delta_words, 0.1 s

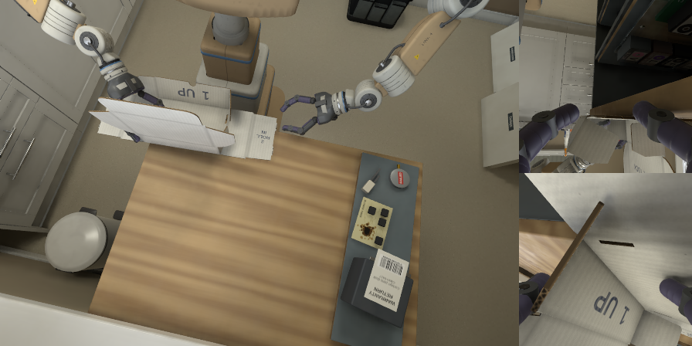R -273 682 329, 43 62 -66, 58 37 72, 88, tips 0 -52 146, 0 53 146. L 113 714 386, -85 53 -2, 6 7 -100, 44, tips 0 31 146, 0 -30 147. Base. Camera 1547, 4 96 28, 100 -5 0

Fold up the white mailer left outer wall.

R down 14 away 2 tipnear 1 ccw 1 tipleft 3 close 15t500510501i500502501 L left 16 down 19 away 6 tipaway 0 open 2t500501500i500499500
